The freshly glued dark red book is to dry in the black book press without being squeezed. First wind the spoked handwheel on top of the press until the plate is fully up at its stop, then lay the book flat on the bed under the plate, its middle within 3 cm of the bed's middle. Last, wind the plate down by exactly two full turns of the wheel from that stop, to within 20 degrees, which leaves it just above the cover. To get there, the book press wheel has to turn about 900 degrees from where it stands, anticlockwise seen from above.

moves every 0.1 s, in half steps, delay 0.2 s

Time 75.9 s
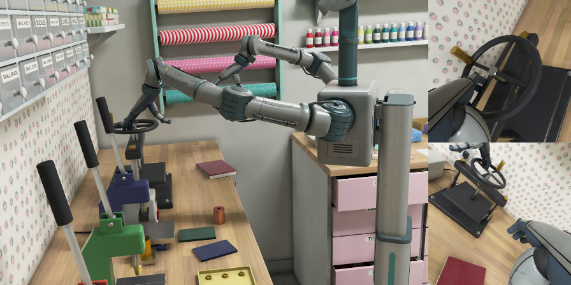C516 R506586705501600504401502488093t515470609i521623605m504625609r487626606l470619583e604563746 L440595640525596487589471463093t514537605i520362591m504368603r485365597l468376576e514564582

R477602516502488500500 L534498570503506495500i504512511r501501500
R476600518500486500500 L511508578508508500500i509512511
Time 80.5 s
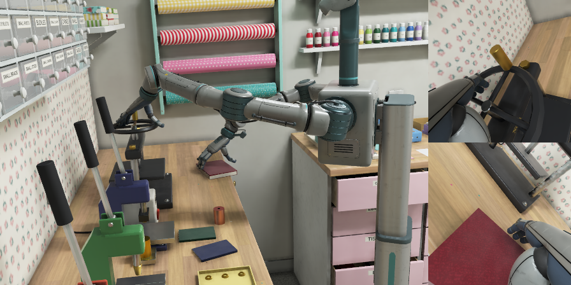C516 R491660713501600508408503461093t515470609i521623605m504625609r487626606l470619583e592588745 L429598655508600503589494455093t514537605i521370599m504368603r487368599l468376576e513568589

Rt500503504i500493506m500493506r500491507l502493508 Lr493506504
Rt501509508i500489509m500489509r500488509l502489510
Rt500512508i500489509m500491507r500488509l502489510
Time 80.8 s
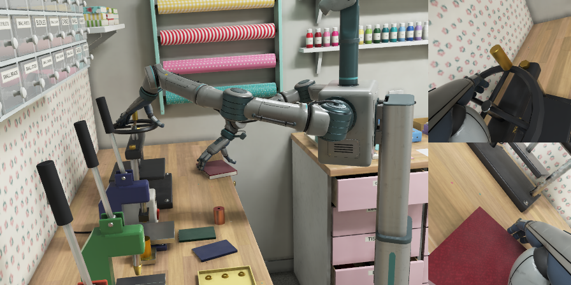C516 R490660713500600508408503461093t515470609i521623605m504625609r487626606l470619583e592588745 L429598655508600503589494455093t514537605i521370599m504368603r487368599l468376576e513568589

R501502498t500512506i500503497m500503497r500492505l500489509
Rr500503498l500489508 Lr493506505
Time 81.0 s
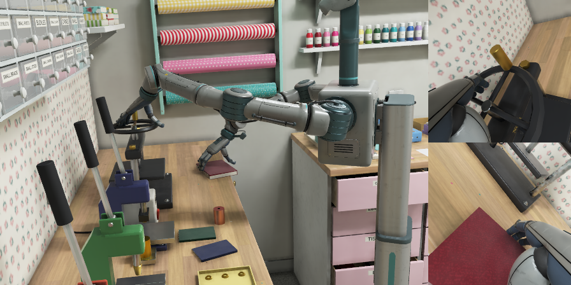C516 R490660713500600507408503461093t515475615i521617611m504619615r487618612l472611591e592588745 L429598655508600503589494455093t514537605i521370599m504368603r487368599l468376576e513568589

Rt500503502i500499499m500499500r500497501l500496503
Rt500501501i500487508m500492505l500501499
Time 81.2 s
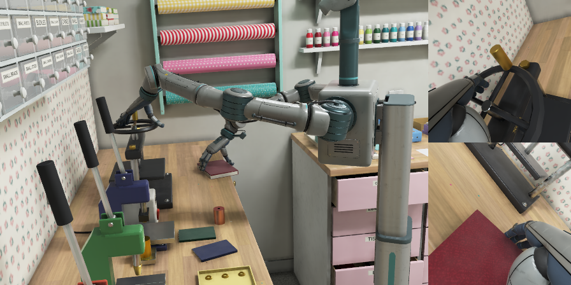C516 R490660713500600507408503461093t515480618i521618611m504620614r487616614l472606596e592588745 L429598655508600503589494455093t514536605i521370599m504368603r487367599l468376576e513568589

Rt500497498r500496502
Rt500498498i500491506m500496503
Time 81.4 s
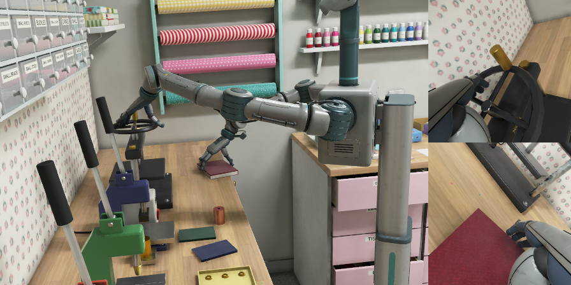C516 R490660713500600508408503461093t515482618i521620608m504622612r487618612l472601599e592588745 L429598655508600503589494455093t514537605i521370599m504368603r487367599l468376576e513568589

Rt500501499i500493503
Rt500505501m500499500
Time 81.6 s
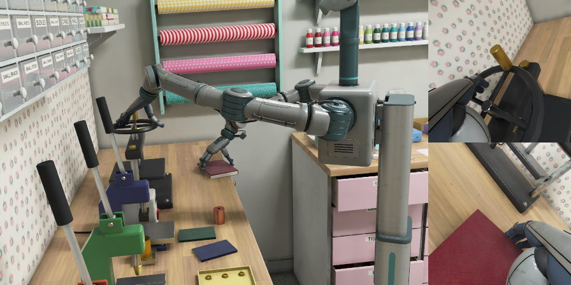C516 R490660713499600507408502461093t515478617i521614613m504616616r487615614l471604597e592588745 L429598655508600503589494455093t514537605i521370599m504368603r487367599l468376576e513568589

Rt500509504i500490504m500495502l500496502 Lr494507505
Rt500510504i500491505r500498501
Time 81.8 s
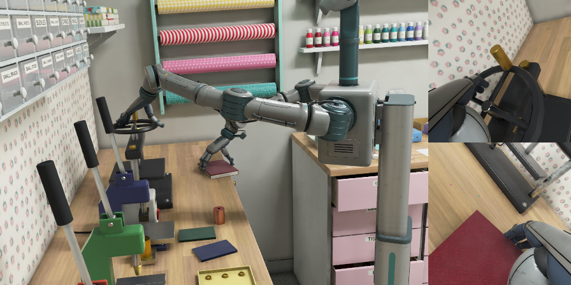C516 R490660713499600507408502461093t516480617i521614613m504616616r487615614l471605597e592588745 L429598655508600503589494455093t514537605i521370599m504368603r487367599l468376576e513568589

Rm500496503
Rt500512504i500491504r500499500
R502500501500500500500r500499501
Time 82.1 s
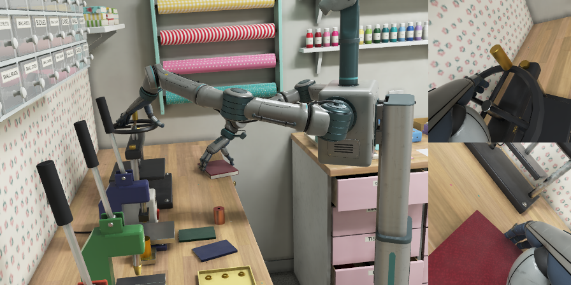C516 R490660713499600507408502461093t515480617i521614614m504615617r487614614l471601598e592588745 L429598655508600503589494455093t514536605i521370599m504368603r488367599l468376576e513568589

R505478503497500505500
R504458501497502511500t500506502m500496501r500501500
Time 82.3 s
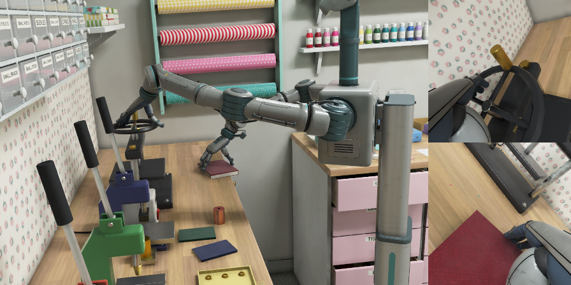C516 R490659713499600507408502461093t515480618i521614614m504616618r487614614l471601599e592588745 L429598655508600503589494455093t514536605i521370599m504368603r488367599l468376576e513568589

R495452487495504514500t500505501i500489505m500492503r500499500l500499501e518494508
R483468465497504511500t500501499m500493502r500498501l500498501e498502499
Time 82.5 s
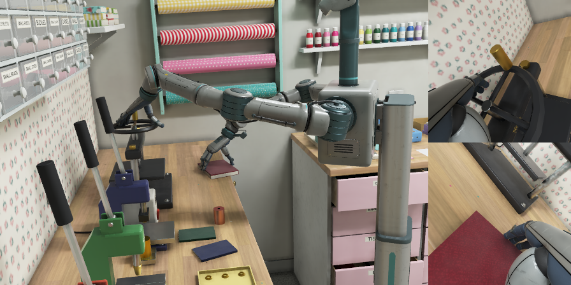C516 R491657714496600506408499461093t515486620i521608617m504613619r487613615l471600599e595587746 L429598655508600503589494455093t514537605i521370599m504368603r487368600l468376576e513568589

R466490436498508507500t500493497i500500501m500498501r500498501l501500500
R467500440499508504500t500508502i500493502m500489502r500489504l501496502
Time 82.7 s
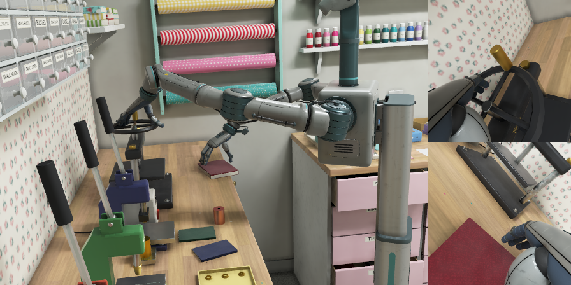C516 R490652712491600504408493463093t515488620i521603619m504610620r487613615l471600599e596587746 L429598655508600503589494455093t514537605i521370599m504368603r487367599l468376576e513568589

R484502469i500490503r500489504
Rt500509503
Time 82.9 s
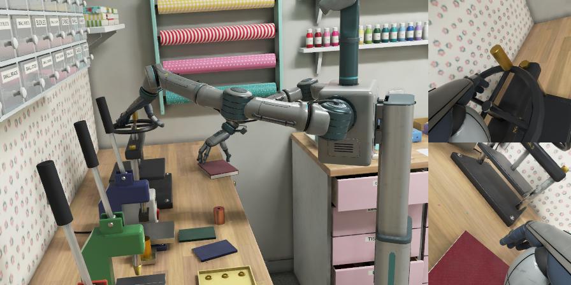C516 R486652704489599503407491465093t515485619i521602620m504608621r487612616l472599599e591587744 L429598655508600503589494455093t514537605i521370599m504368603r487368599l468376576e513568589

Rt500506501i500496501m500493501r500490501l500498501
Rt500506500i500497500m500494500r500488500
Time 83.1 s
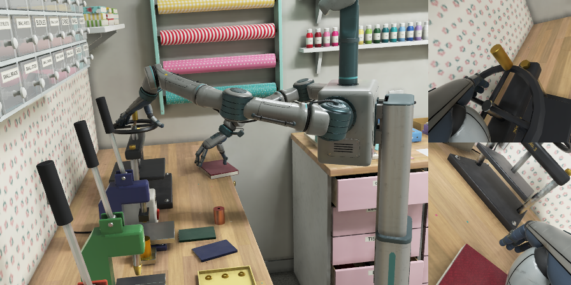C516 R484652703489599504406491466092t515492621i521597621m504601622r487605618l472597601e590587744 L429598654508600504589494455093t514537605i521370599m504368603r488368599l468376576e513568589

Rt500510500i500498500l499508496
Rt500505500m500496500r500495500 L499500496500500500500
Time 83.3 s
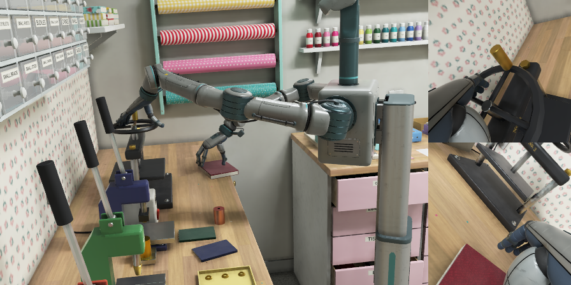C516 R485652703489599503406490466083t515496622i521592622m504596623r487598620l472596601e590587744 L429598655508600503589494455093t514536605i521370599m504368603r488368599l468376576e513568589

Rt500505500m500497500
Rt500506500i500496501l500501499
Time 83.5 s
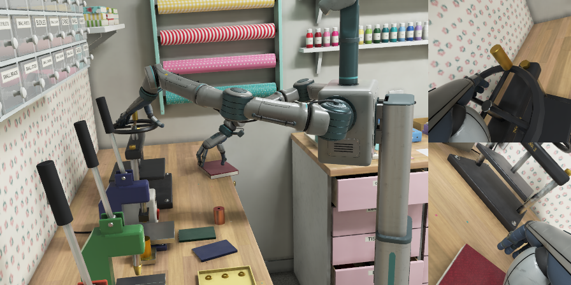C516 R485652703489599503406491466076t515500622i521590622m504593623r487592619l472597601e590587744 L429598655508600503589494455093t514536605i521370599m504368603r488368599l468376576e513568589

Rt501521499i500488502m500494500l500498501
Rt502534495i499481501m500490500 Lr496505503
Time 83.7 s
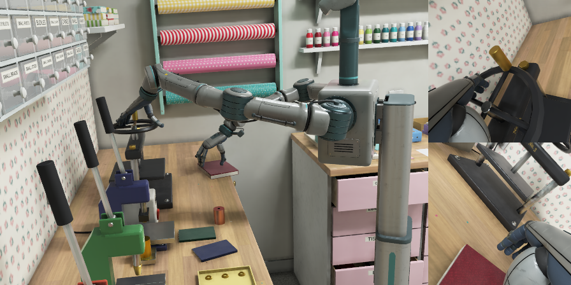C516 R485651703489599503406491466071t515504622i521589622m504591623r487591619l471603597e590587744 L429598655508600503588494454093t514536605i521370599m504368603r486369600l468376576e513568589

R503500503501500498500t499485500i500514497m500511500r500511500l500496502
R510502516502498493500t499465498i500528493m500522498r500518497l500507495 Lr497504503
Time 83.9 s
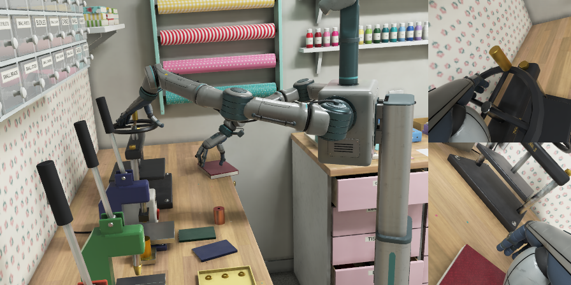C516 R485651703489599503406491466056t516515622i521583624m504588623r487591619l471602598e590587744 L429598655508600503588494454093t514536605i521370599m504368603r485369600l468376576e513568589

R515504527504496491500t499452496i501544483m500535489r500531488l499516487
R518506531503494489500t500464489i500530484m500528486r500528485l498520483
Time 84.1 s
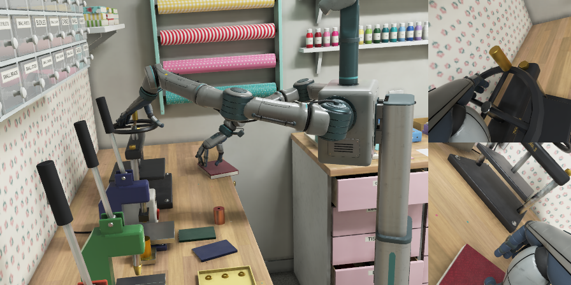C516 R485652704490599504406492466056t516517623i521585623m504591623r487596620l471600599e591586744 L429598655508600503588494454093t514537605i521370599m504368603r485369600l468376576e513568589

R518506531503494489500t499477488i500517489l498512488 Lr498504503
R517506529505496488500t498488490i500509492m500511492r500508493l499506493 Lr498503503
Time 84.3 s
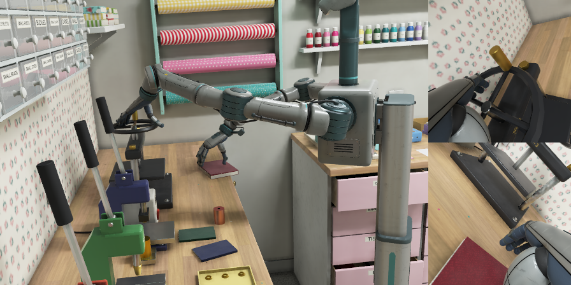C516 R486652706493600505407495465093t515491621i521606618m504607621r487608616l471607594e591586745 L429598655508600503589494454093t514536605i521370599m504368603r486369600l468376576e513568589

R514504521504496491500t500496495m500505496
Rt500498497i500503497l500501500 Lr498503503
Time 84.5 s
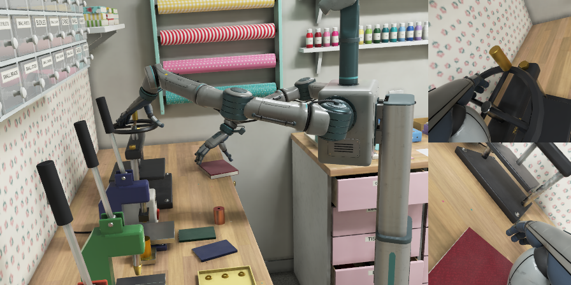C516 R489653711498600506407500462093t515470612i521622607m504623610r487627605l469619583e592585745 L429598655508600503589494454093t514537605i521370599m504368603r486368600l468376576e513568589

Lr498503502
R500500500l500501500
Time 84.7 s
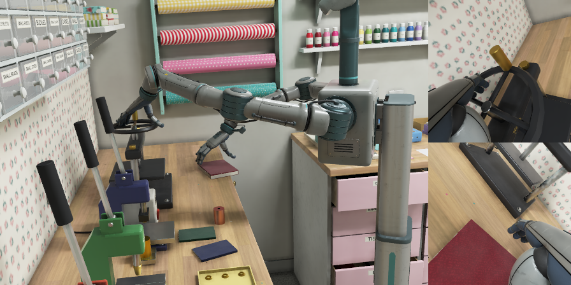C516 R490653713500600508408503461093t514468609i521625603m504627607r487627604l469620581e593585745 L429598655508600503589494454093t514537605i521370599m504368603r487368600l468376576e513568589

Lr498503502
R500508500 Lr498503502
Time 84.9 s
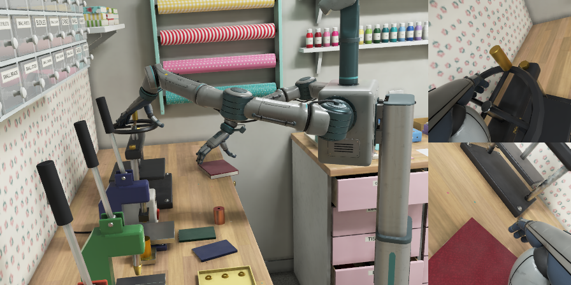C516 R490653713501600508408503461093t515467608i521626603m504627607r487627604l469620582e593585745 L429598655508600503589494454093t514537605i521370599m504368603r487368600l468376576e513568589

R500526500500502500500
R500538498
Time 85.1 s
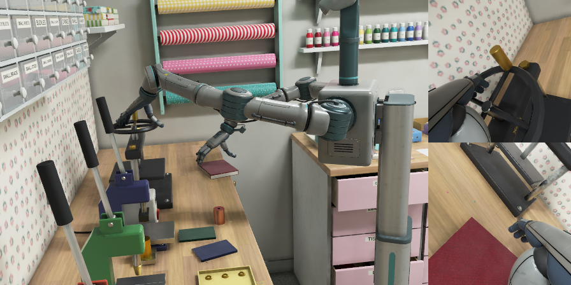C516 R490654713500600508408503461093t514467608i521626603m504627607r487627604l469621581e593585745 L429598655508600503589494454093t514536605i521370599m504368603r487368600l468376576e513568589

R500536498e495520497
R501528498
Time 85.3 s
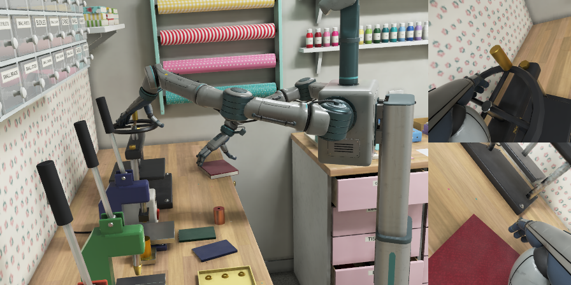C516 R490658713501600507408503462093t514467608i521626603m504627607r487627604l469621581e592587745 L429598655508600503589494454093t514537605i521370599m504368603r487368600l468376576e513568589

R502514500 L501500496r498502502
hold
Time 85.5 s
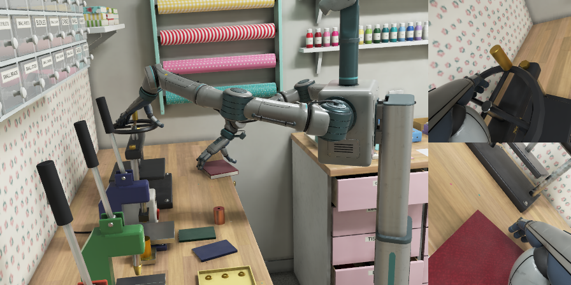C516 R490662713501600507408504462093t514467608i521626603m504627607r487627604l469621581e592589745 L429598655508600503589494454093t514537605i521370599m504368603r487368600l468376576e514568589

hold
Rt501506505i500490508m500490508r500491508l502491510
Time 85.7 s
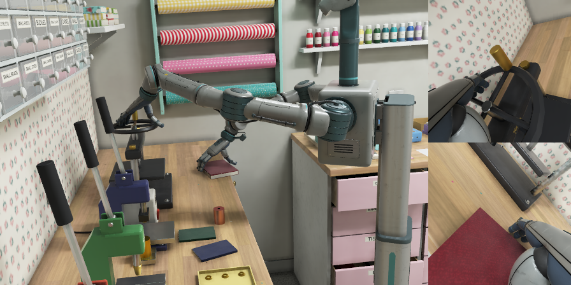C516 R490662713501600507408503462093t514467608i521626603m504627607r487627604l469621581e592589745 L429598655508600503589494454093t514537605i521370599m504368603r487368600l468376576e514568589

Rt501510508i500489509m500489509r500490509l502490511
Rt500512508i500488509m500488509r500489509l502489510
R500500498t500511506i500488508m500488508r500487508l501489509
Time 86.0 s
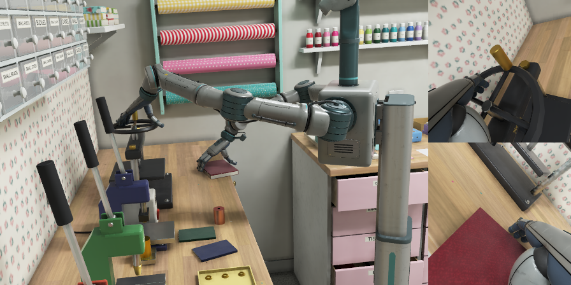C516 R490662713501600508408503462093t515469610i521622607m504623611r487624607l470617586e592589745 L429598655508600503589494454093t514536605i521370599m504368603r488368600l468376576e513568589

Rt500504505i500499501m500493505r500489507
Rt501505503i500497501m500500499r500498501l500499501 Lr498502502
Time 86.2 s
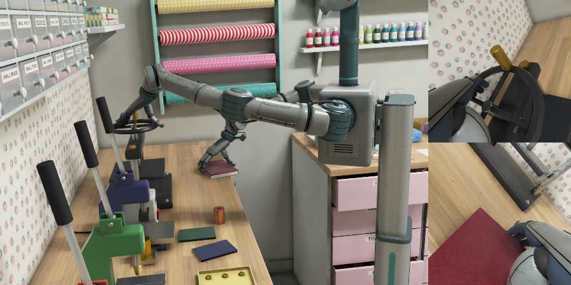C516 R490662713500600507408503462093t515474614i521617611m504617616r487618612l471610592e592589745 L429598655508600503589494454093t514537605i521370599m504368603r488368600l468376576e513568589

Rt500506502r501499500
Rt499508503i500494503m500500499r501497501l500500499
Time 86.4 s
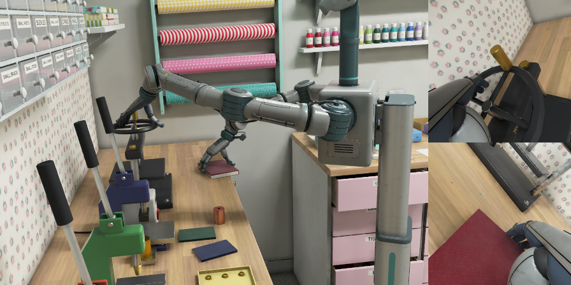C516 R490661713500600507408503462093t515474614i521614613m504614619r487614615l472605596e591589745 L429598655508600503589494454093t514537605i521370599m504368603r488368599l468376576e514568589

Rt498508503m500497501r501497501l500498501
Rt497506503i500491504m500495502
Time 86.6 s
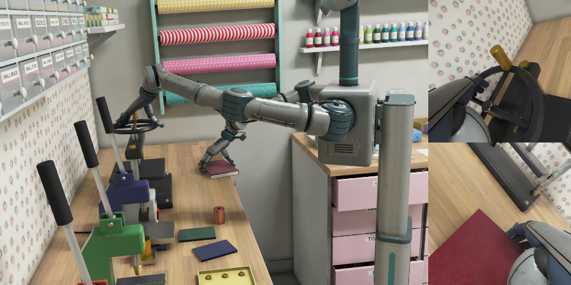C516 R490662713500600507408503462093t516476616i521615612m504616616r487616614l471607595e592589745 L429598655508600503589494454093t514537605i521370599m504368603r488367599l468376576e513568589

Rt497507503r500496502 Lr497503501
Rt498508503i500490504r500497501
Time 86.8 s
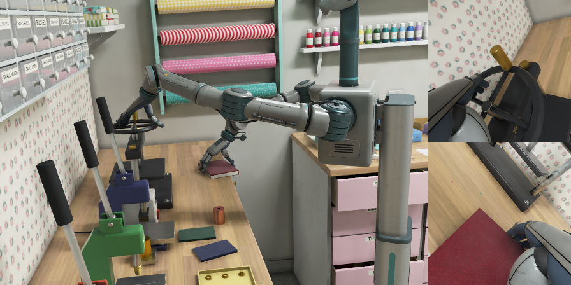C516 R490662713500600507408503462093t516477616i521616612m504615617r487616614l472605596e592589745 L429598655508600503589494455093t514537605i521370599m504368603r488367599l468376576e513568589

Rt498510504m501495502
hold
Rt499512504i500489504r501498501
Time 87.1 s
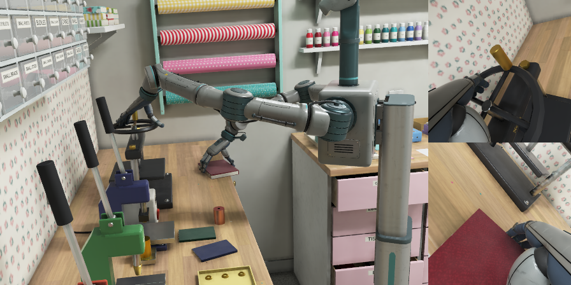C516 R490662713500600507408503462093t515477617i521615613m504615617r487616614l472604596e592589745 L429598655508600503589494454093t514537605i521370599m504368603r488368599l468376576e513568589

R502492501500500502500 Lr497502503
R503468503498500509500t499514505i500488505m500494502
R500450498495502514500
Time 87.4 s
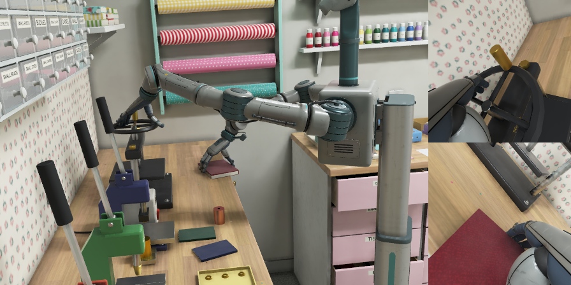C516 R491661713499600507408502462093t515477617i521614613m504614618r488616614l472604596e592589745 L429598655508600503589494454093t514537605i521370599m504368603r488368599l468376576e514568589

R492450483495504514500t498516505i499487505m500493502r500497501
R480468460497506511500t499517506i499486505
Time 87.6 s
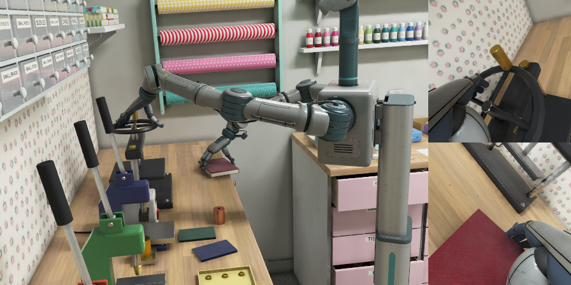C516 R490656713494600505407497462093t515477617i521614613m504614618r488616614l472604596e595587746 L429598655508600503589494454093t514537605i521370599m504368603r487368600l468376576e514568589

R463488433498508507500t500518506e461502483
R452502415499510504500t500519506i500485505m500493502r500498501e444510473
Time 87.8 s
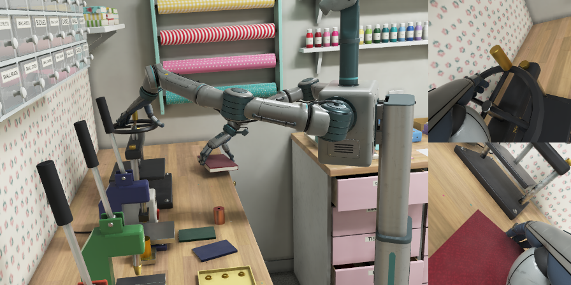C516 R489653711491600504407493464093t515477617i521614613m504614618r488615614l472604596e596587746 L429598655508600503589494455093t514537605i521370599m504368603r487367599l468376576e514568589

R448504408500512506500t500521506i500485505m500492502r500499500e436514464 Lr498503502
R451502409500512506500
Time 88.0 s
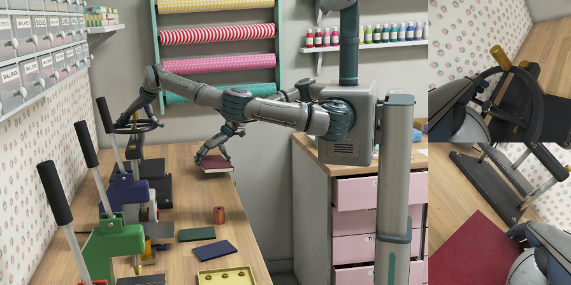C516 R483653701489599504406491468093t515477617i521614613m504614618r488615614l472604596e588587743 L429598655508600503589494454093t514537605i521370599m504368603r487367600l468376576e513568589

R451500411500512506500t499523506i499483505r500498501
R451500411500512508500t499524507i499482506m500491502r500499500
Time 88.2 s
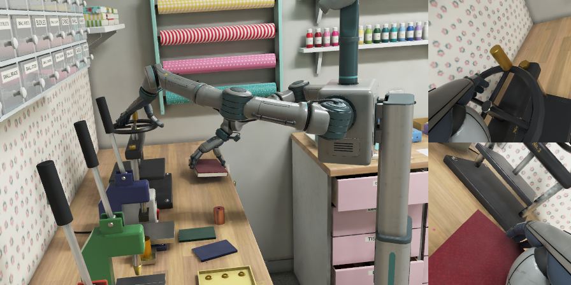C516 R478654691487599504405489472093t516477617i522614613m504614618r488615613l472604596e581589739 L429598655508600503589494454093t514537605i521370599m504368603r488368600l468376576e513567589

R451500411500514508500e441520447
R451500411500512506500t499526507i500480506m500490502r500498501e441522438
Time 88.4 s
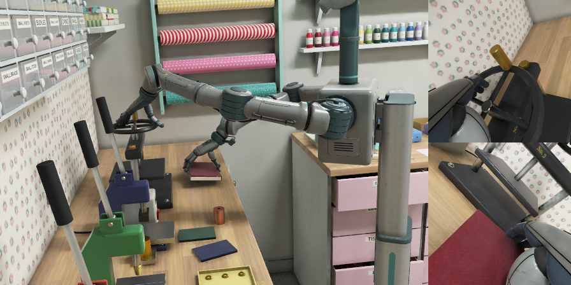C516 R473654681485599504404486477093t516478617i521614613m504614618r487615613l472604596e574589733 L429598655508600503589494454093t514536605i521370599m504368603r488368599l468376576e513567589

R451500409500512506500t500527507r500499500e444518432
R455496420500510506500e453512435
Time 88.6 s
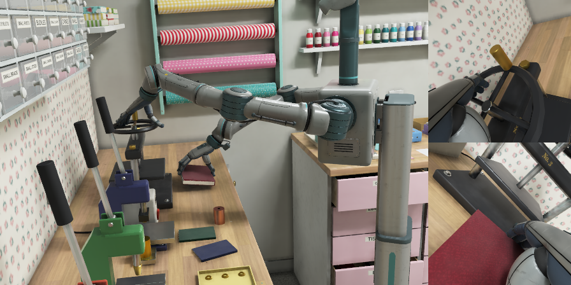C516 R467654672483598504403484482093t515478617i521614613m504614618r487615613l472604596e568592727 L429598655508600503589494454093t514536605i521370599m504368603r488368599l468376576e513568589

R469500440499508504500t500529507i499479506m500489502r500499501 Lr497502501
R480506468t499530507i499478506r501500500
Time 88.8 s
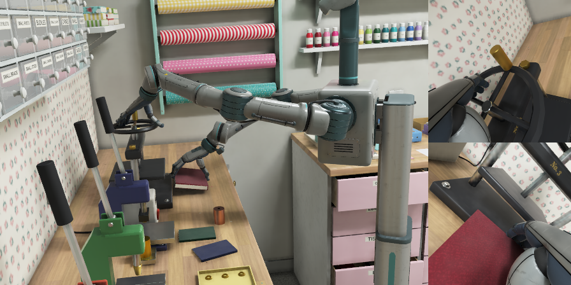C516 R463654665481598504403482485093t516478617i522613613m504613618r487615613l472604596e565593723 L429598655508600503589494454093t514537605i521370599m504368603r488368599l468376576e513568589

R486518487500502502500t499531507i499477506r501499500
R489520497500502502500r500497501 Lr497502502
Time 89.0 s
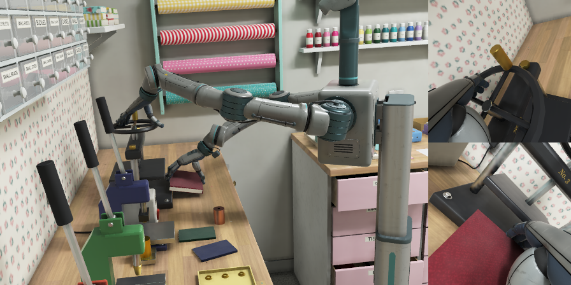C516 R460655659481598505403481487093t516478617i521613613m504613618r488615613l472604596e560594715 L429598654508600503589494454093t514537605i521370599m504368603r488368599l468376576e513568589

R496512499r500498501
R500502500m500488502r500499500
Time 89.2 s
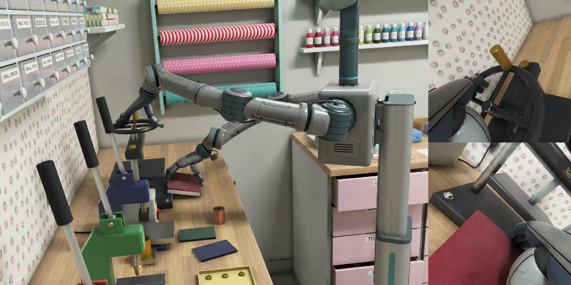C516 R459657658480598505403481488093t515478617i521613613m504613618r488615613l472604596e559595714 L429598655508600503589494454093t514537605i521370599m504368603r488368599l468376576e513568589

Lr497502502
hold
